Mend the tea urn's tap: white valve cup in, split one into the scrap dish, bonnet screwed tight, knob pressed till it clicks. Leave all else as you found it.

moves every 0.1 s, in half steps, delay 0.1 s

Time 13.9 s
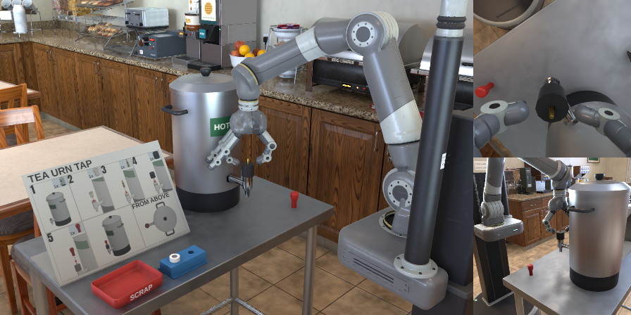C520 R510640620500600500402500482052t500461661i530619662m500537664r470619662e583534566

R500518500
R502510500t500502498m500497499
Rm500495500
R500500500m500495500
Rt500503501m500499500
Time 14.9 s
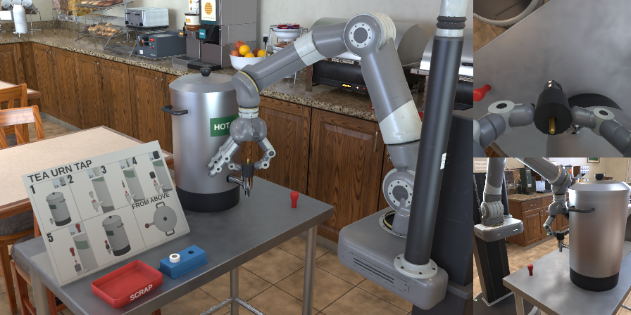C520 R510644620500600501402500482036t500470657i530613667m500529660r470613667e583534566

Rt500511496i500497502m500482492r500497502
Rt500513495i500499500m500480491r500499500
hold
Rm500480491
R498496498i500504497r500504497
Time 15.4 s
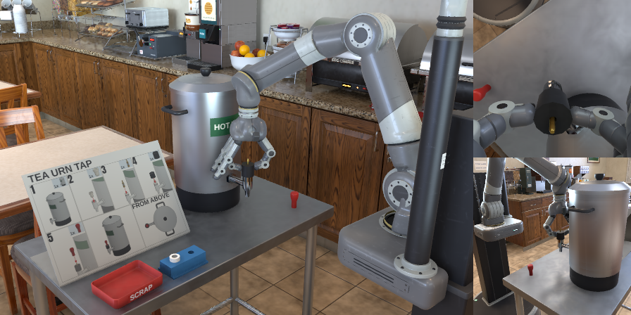C520 R510644620500600501402500482035t500470658i530602674m500529660r470602674e583534566

hold
hold
R500498498500456500500
R500498498500414500500
R500498498500400500500
R500498498500398500500
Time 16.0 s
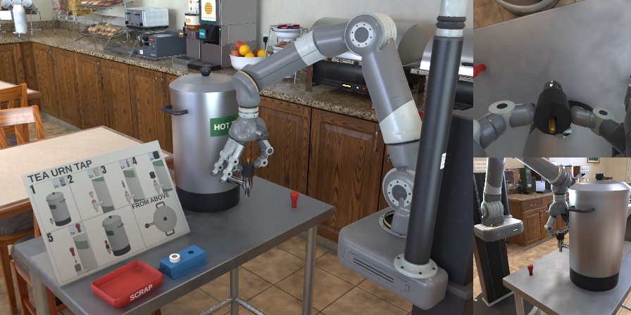C520 R510644620500600501422500437035t500470658i530602674m500529660r470602674e584534568

R500496498500398500500
R500496498500400500500t500512495i500506497m500482492r500506497
R500498498500400500500t500505498i500503499m500491497r500503499
R500498500500402500500t500499500i500499500m500500501r500499500
R502498500500428500500t500498500m500501500
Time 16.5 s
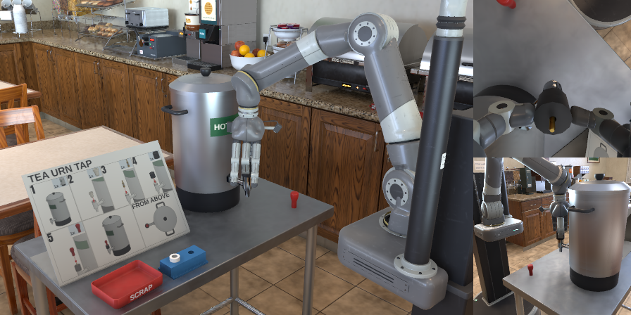C520 R510644620500600500508500400037t500469658i530604673m500530660r470604673e586535571

R502498500500468500500t500497500m500503500
R500500500500520500500t500496500m500503499
R500500500500568500500t500495501i500509495m500504500r500509495
R500500500500594500500t500496500i500515491m500503500r500515491
R500500500500600500500i500520487r500520487
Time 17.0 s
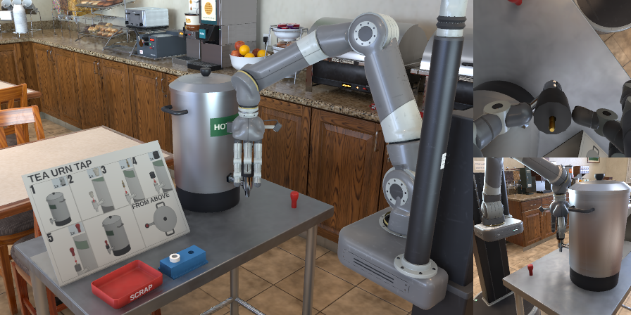C520 R510643620500600500479500402047t500464659i530603674m500534660r470603674e586534570

R500500500500600500500i500513491r500513491
R500498500500598500500i500514489r500514489
R502498500500598500500t500505500i500511490m500495500r500511490
R502500500500598500500
R500500500500586500500m500495500
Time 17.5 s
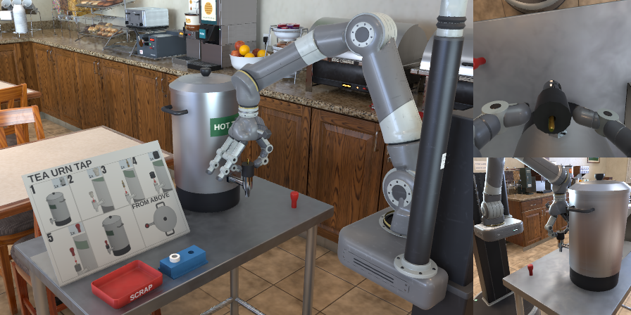C520 R510643620500600500408500461043t500466658i530622659m500532660r470622659e583534567

R500500500500548500500t500504500m500496500r500502498
R500500500500502500500t500503499i500500501m500497499r500500501
R500500500500450500500t500505498i500497503m500493497r500497503
R500500500500414500500t500507497i500493506m500489495r500493506
R500500500500400500500i500493506m500490496r500493506
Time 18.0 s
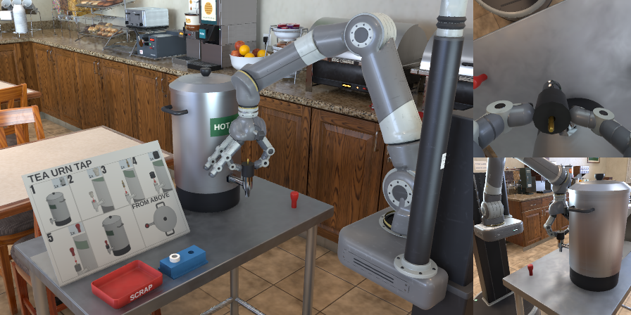C520 R510643620500600500414500449037t500468658i530622660m500529660r470622660e584534568

R500498500500400500500i500492506r500492506
R500498500500400500500i500492506r500492506
R500498500500402500500t500505499i500495504m500493498r500495504
R500498500500402500500t500502499i500501499m500497499r500501499
R500498500500404500500t500499500i500505496m500501500r500505496
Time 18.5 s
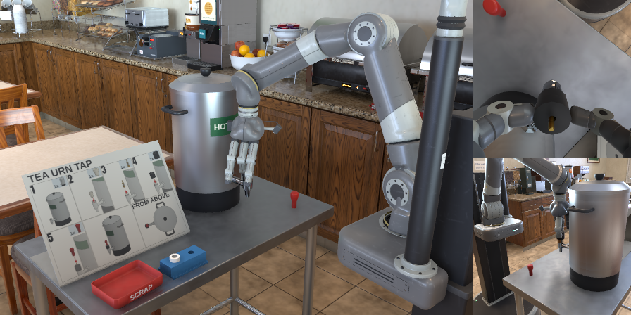C520 R510643620500600500493500400037t500469658i530613666m500529660r470613666e586534571

R502500500500436500500t500498500m500502500
Rt500496500m500503499
R500500500500530500500t500496500m500503499
R500500500500576500500
R500500500500596500500i500503498r500503498
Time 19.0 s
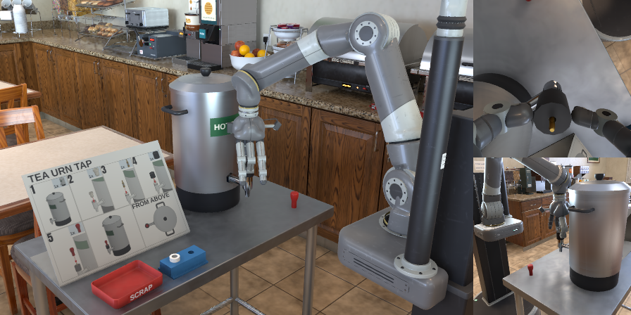C520 R510643620500600500494500400045t500465658i530618663m500533659r470618663e586534571

R500500500500600500500i500505496m500501501r500505496
R500498500500598500500t500499500i500505496r500505496
R500498500500598500500i500504497r500504497
R500500500500600500500t500504500i500503497m500495500r500503497
R500500500500600500500
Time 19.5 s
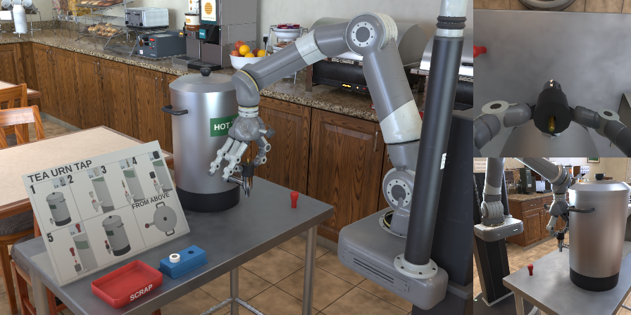C520 R510643620500600500415500448046t500464658i530624658m500533660r470624658e584534568

R500500500500578500500m500495500r500501499
R500500500500538500500m500499500
R500500500500490500500t500504499i500498502m500495498r500498502
R502500500500442500500t500507498i500495505m500490496r500493506
R502500500500410500500t500509497i500493506m500488495r500493506
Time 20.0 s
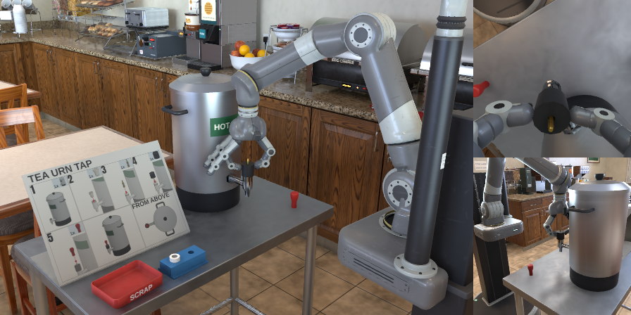C520 R510643620500600500407500463038t500468658i530623658m500529660r470623659e583534567

R500498500500400500500t500507497i500492506r500492506
R500498500500400500500i500492506m500489496r500492506
R500498500500400500500t500506498i500492506r500492506
R500498500500400500500t500504499i500495503m500493498r500496503
R500498500500402500500t500501499i500501499m500498499r500502498
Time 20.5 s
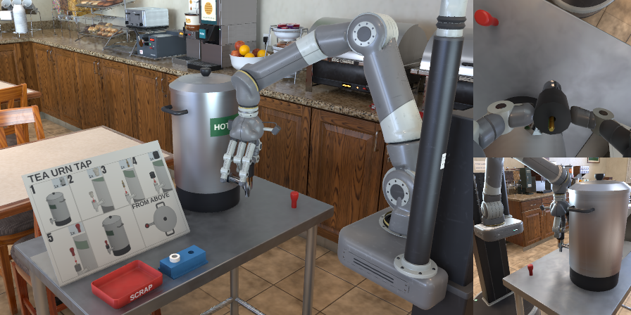C520 R510643620500600500478500402037t500469658i530611667m500529660r470611667e586534570

R500500500500408500500t500499500i500505496m500501500r500505496
R500500500500444500500t500498500m500502500
R500500500500488500500t500496501m500503500
R500500500500540500500m500503500
R500500500500582500500t500497500i500501499r500501499
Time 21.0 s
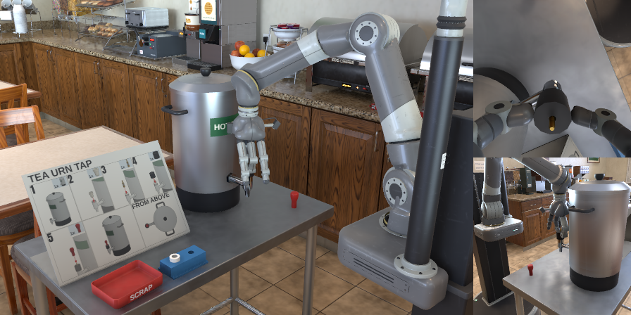C520 R510643620500600500509500400044t500466659i530616664m500533660r470616664e587535572

R500500500500598500500i500505497r500505497
R500500500500600500500i500507495m500501500r500506495
R502498500500600500500i500506495r500506495
R500498500500600500500i500504497m500498500r500504496
R500500500500598500500t500504500m500495500
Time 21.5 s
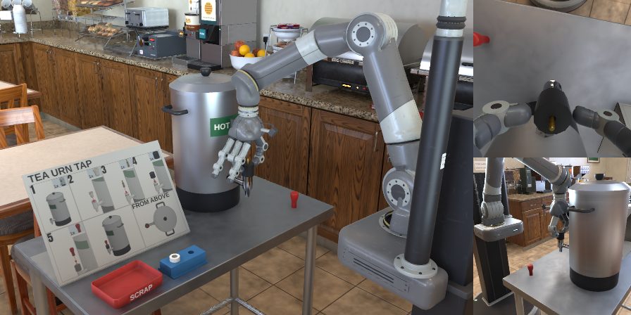C520 R510643620500600500424500436047t500464658i530621660m500534660r470623658e584534568

R500500500500598500500
R500500498500572500500m500495500
R500500500500530500500t500502499m500499499
R502500500500480500500t500504498i500498502m500496498r500498502
R502500500500432500500t500506498i500493506m500492497r500495504
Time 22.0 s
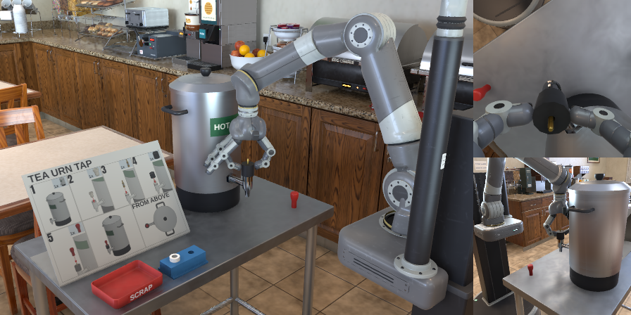C520 R510643620500600500403500474039t500468658i530624657m500529660r470624657e583534567

R500498500500406500500t500507497m500489496r500492506
R500500500500400500500t500506498i500492506r500492506
R500500500500400502500t500506498i500492506r500492506
R500498502500400500500i500492506m500492497r500492505
R500498502500402500500t500503499i500497502m500495498r500497502e503502506
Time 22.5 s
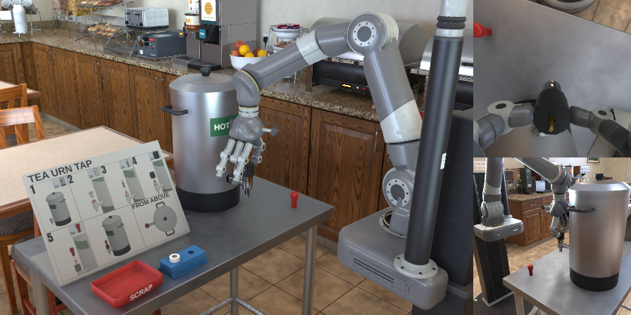C520 R510643620500600500463500407036t500469658i530613666m500528659r470613666e586534570

R500500500500402500500t500501500i500503497m500499500r500503498
R500500500500414500500t500498500i500506496m500501500r500506496
R500500500500452500500t500497500m500502500
R500500500500486500500t500496500m500503500
Rt500496501m500503500
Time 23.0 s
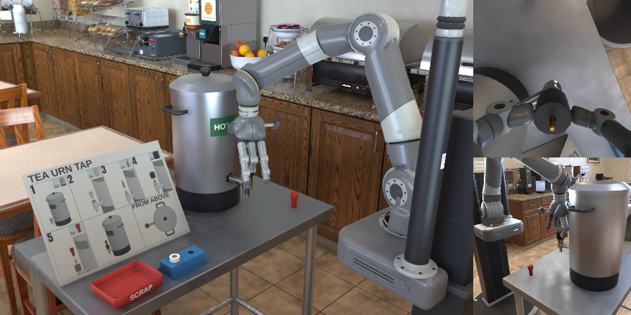C520 R510643620500600500522500402041t500467658i530618663m500531660r470616663e587534571

Rt500497500i500501499
Ri500504496m500502500r500504497
Ri500505495r500505496
R500500500500530500500t500499500i500505495m500501500r500505497
R500500500500572500500i500504497m500501500r500504497
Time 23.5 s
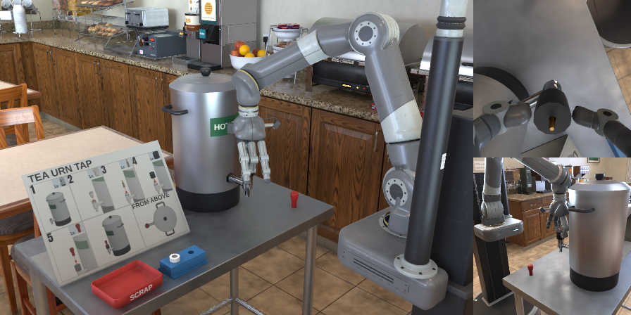C520 R510643620500600500513500401046t500464658i530621659m500534660r470621659e586534571

R500500500500594500500i500503498r500503498
R500500500500598500500
R500498500500598500500
R500498500500598500500
R500500500500600500500t500504500m500495500
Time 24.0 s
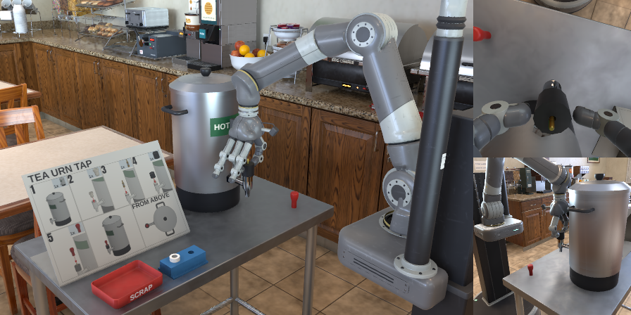C520 R510643620500600500428500431047t500464658i530625657m500534660r470624657e584534568

R500500500500600500500
R500500500500582500500m500495500
R500500500500544500500m500499500
R502500500500496500500t500505499i500498501m500495498r500498502
R502500500500444500500t500508498i500495505m500490496r500494505
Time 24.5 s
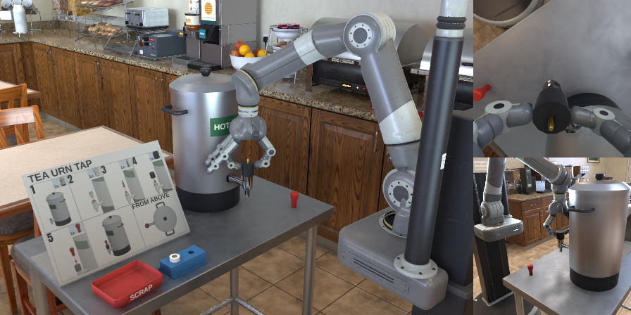C520 R510643620500600500402500478039t500468658i530624658m500530660r470624657e583534566

R500500500500410500500t500509497i500493506m500487495r500493506
R500500500500402500500i500492506m500489496r500492506
R500498500500400500500t500507498i500492506r500492506
R500498500500400500500t500506498i500492506m500491497r500492506
R500500500500400500500t500504499m500493498r500495503
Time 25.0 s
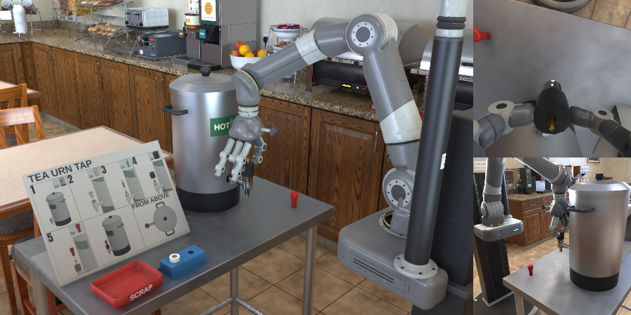C520 R510643620500600500458500409035t500470658i530613666m500528659r470613667e585534569

R500500500500402500500t500501499i500501499m500497499r500501499
R500500500500406500500t500499500i500504497m500501500r500505496
R500500500500440500500t500498500m500502500
R500500500500484500500t500497500m500503499
R500500500500536500500t500496501m500503500
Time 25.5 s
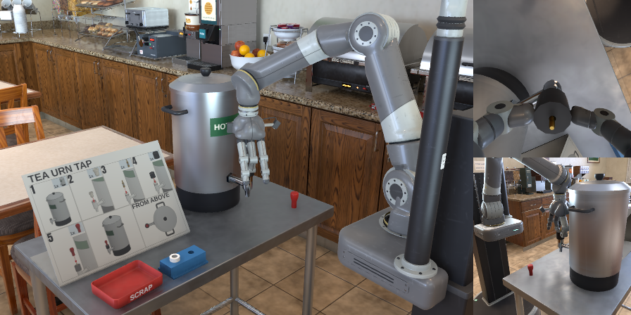C520 R510643620500600500521500402040t500468658i530615665m500531660r470615664e587535571

R500500500500578500500t500496500m500503500
R500500500500596500500i500504497r500504497
R500500500500600500500i500507494r500506495
R500500500500600500500i500507494r500507495
R500498500500600500500i500507494r500506495
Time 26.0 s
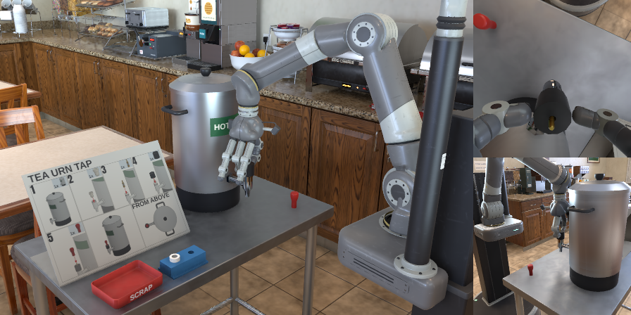C520 R510643620500600500439500421046t500464658i530620661m500534660r470621660e584534568

R502498500500598500500t500504500m500496500
R502500500500598500500
R500500500500576500500m500496500
R500500500500536500500i500499500m500499500
R500500500500484500500t500505499i500497503m500494498r500497503
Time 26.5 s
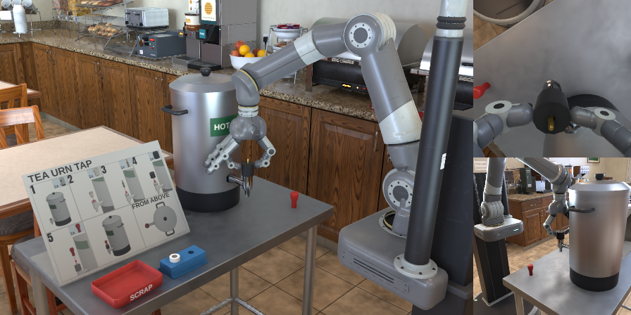C520 R510643620500600500402500482039t500467658i530625657m500530660r470624657e583534566

R500500500500434500500t500508497i500493506m500489496r500493506
R500500500500408500500t500509497i500493506m500487495
R500500500500402500500i500492506m500489496r500492506
R500500500500400500500i500492506r500492506
R500500500500400500500t500507498i500492506m500491497r500492506
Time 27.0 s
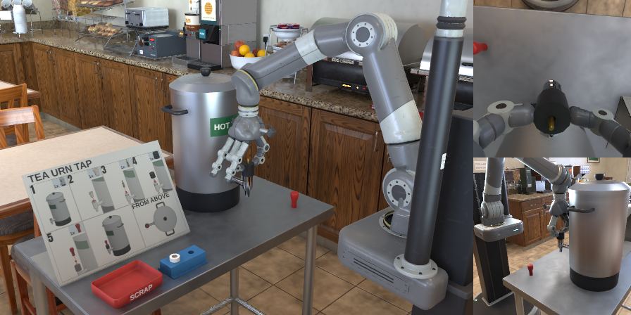C520 R510643620500600500445500417035t500470657i530615665m500528659r470615665e585534569

R500500500500402500500t500504499i500496503m500494498r500497502
R500500500500402500500t500501500i500503498m500498500r500503498
R500500500500410500500t500499500i500505496m500501500r500505496
R500500500500448500500t500497500m500502500
R500500500500494500500t500496501m500503500r500502498
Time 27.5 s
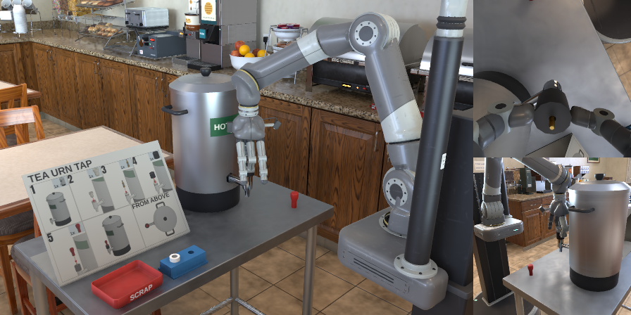C520 R510643620500600500521500402039t500468658i530615665m500530660r470615665e587534571

R500500500500546500500t500496501m500503500
R500500500500582500500t500497500
R500500500500598500500i500505497m500502500r500505497
R500500500500600500500i500507495r500506495
R500500500500598500500t500499500i500506495r500506495
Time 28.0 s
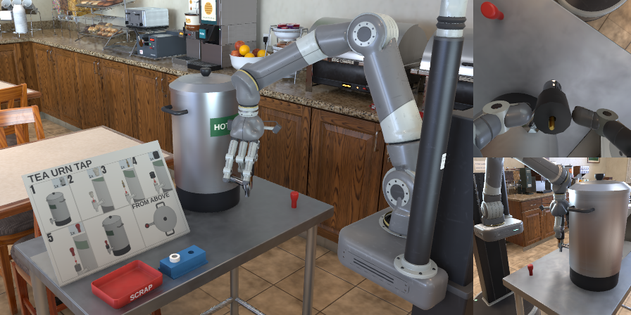C520 R510643620500600500452500412046t500464658i530620661m500534660r470620661e585534569

R500498500500598500500t500501500i500504496m500498500r500505496
R500498500500598500500t500503500m500495500
R502500500500598500500i500504496
R502500500500570500500t500504500m500496500
R500500500t500503499i500505496
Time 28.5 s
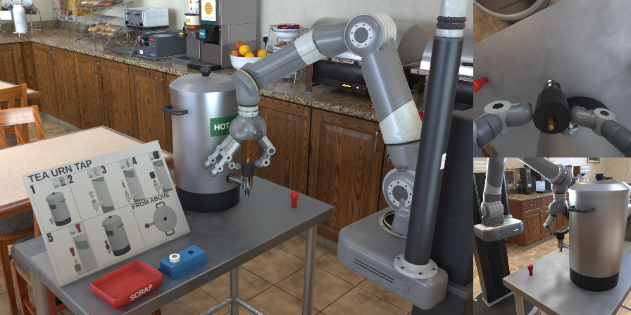C520 R510643620500600500402500480040t500467658i530620661m500530660r470625657e583534566

R500500500500474500500t500506498i500502499m500493497r500496503
R500500500500428500500t500508497i500497502m500488495r500492506
R500500500500404500500i500492506r500492506
R500500502500400500500t500508498i500492506r500492506
R500498502500400500500t500507498i500492506m500491497r500492506
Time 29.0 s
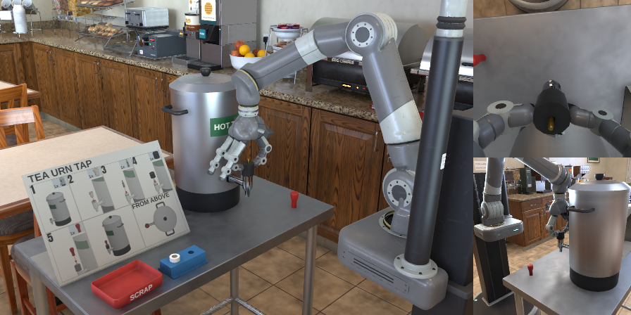C520 R510643620500600500432500426036t500469657i530615665m500528659r470616664e584534568

R500498500500400500500t500506498i500492505r500492505
R500500500500402500500t500503499i500497502m500495499r500498501
R500500500500402500500t500500499i500504497m500499500r500504497
R500500500500418500500t500498500m500501500r500506496
R500500500500456500500t500497500m500502500
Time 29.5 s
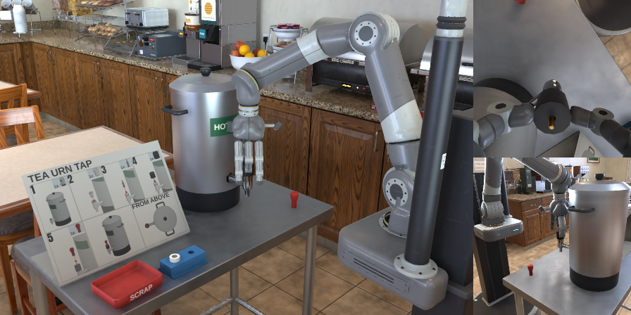C520 R510643620500600500516500401038t500468658i530612667m500530660r470614665e587534571

R500500500500504500500t500496500m500503499
R500500500500554500500m500503499
R500500500500588500500i500501499r500501499
R500500500500600500500t500498500i500506496m500502500r500505496
R500500500500600500500i500508494m500502501r500507495
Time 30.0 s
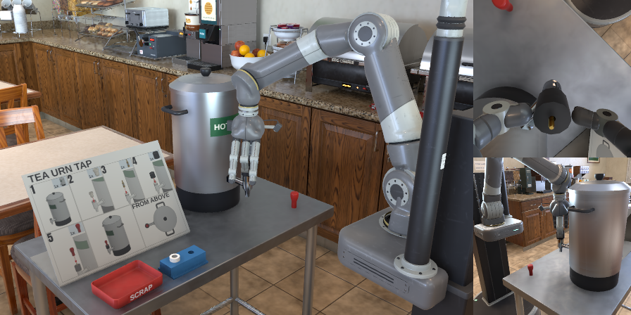C520 R510643620500600500465500406045t500465658i530616664m500533659r470616663e585534569

R500500500500598500500i500507494r500507495
R500500500500598500500t500503501i500505495m500497501r500505496
R500500500500600500500t500504500i500504496m500495500
R500498500500594500500m500495500
R502498500500560500500t500502500m500499500r500501499
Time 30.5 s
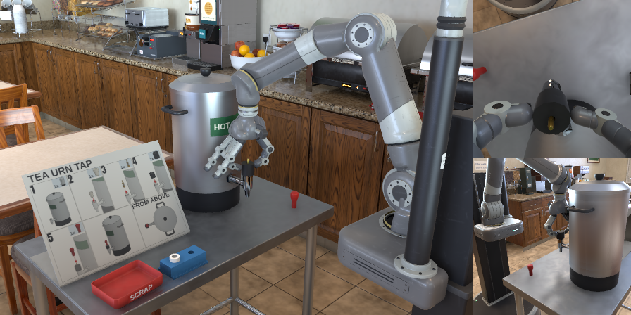C520 R510643620500600500404500473040t500467658i530620661m500530660r470624658e583534566

R502500500500520500500t500504499i500504497m500496499r500499501
Rt500507498i500500499m500491497r500493506
Rt500509497i500496503m500487495
Rt500507497i500492506m500489495r500492506
Rt500507498i500492506m500489496r500492506
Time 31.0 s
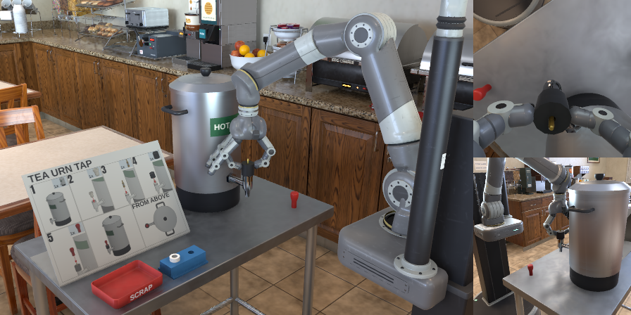C520 R510643620500600500402500482036t500470657i530617663m500528660r470617663e583534566

Ri500492506m500490496r500492506
Rt500506498i500492505m500491497r500492505
Rt500505498i500492505m500492497r500492505
Ri500492505m500493498r500492505
Rt500504499i500492505r500492505
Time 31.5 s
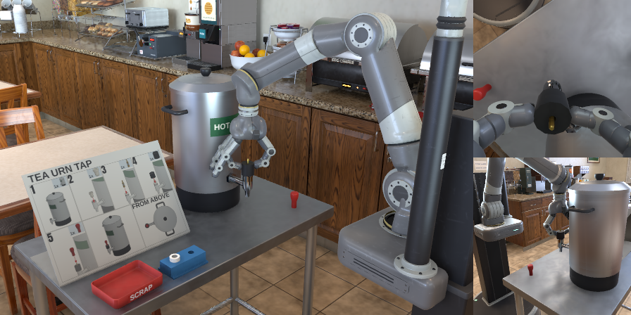C520 R510643620500600500402500482036t500470658i530605671m500529660r470605671e583534566

Ri500493504m500494498r500492504
R500502500500482500500i500496502r500495502
R500502500500442500500r500497501
R500500502500410500500t500503499i500498500m500495498r500496501
R500500502500400500500r500497501
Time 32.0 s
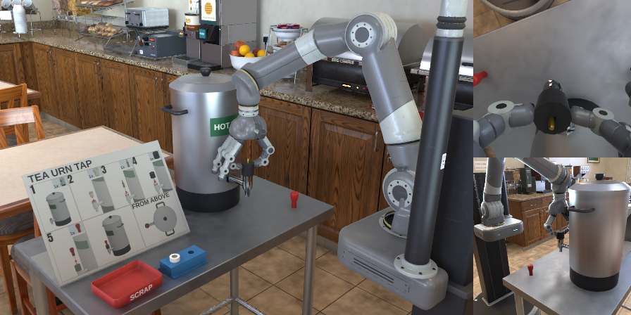C520 R510643620500600500416500445036t500470658i530598675m500529660r470597675e584534567

R500500500500402500500i500498501m500494498
R500500500500402500500t500504499i500498501m500493498
R500502500500400500500t500503499m500495498
R500500500500400500500t500501500i500500499m500499500
R500500500500408500500t500499500i500501499m500501500
